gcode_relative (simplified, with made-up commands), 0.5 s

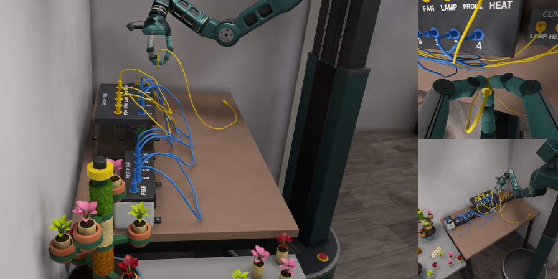R 531 -219 1028, 7 30 -95, -75 -61 -25, 8, tips 0 -11 150, 10 6 150, -12 7 151. Base. Camera 1144 1231 1529, -45 -77 -45, -88 47 8

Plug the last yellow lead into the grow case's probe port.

G91 G1 X0.7 Y11.9 Z-14.8 A2.6 B3.9 C4.0 S0.0
